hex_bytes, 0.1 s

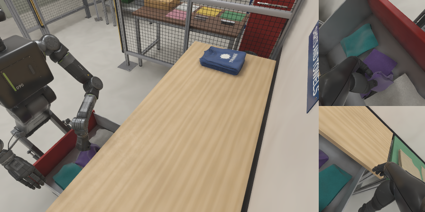R -589 878 392, 0 100 0, 89 0 -46, 96, tips 15 -12 123, 21 106 124, 4 106 125, -13 107 122, -28 103 103. L -447 1032 657, 21 89 41, 42 -46 78, 0, tips 15 -39 125, 16 -58 126, 6 -45 63, -10 -43 56, -22 -42 51. Base. Camera 1761, 0 72 69, 100 0 0

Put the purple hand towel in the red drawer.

80080080080080080001380080080080080080080080080080080080080080080081B7DD82F81E801800FFF800800800800800800800800800800800800800800800800800800
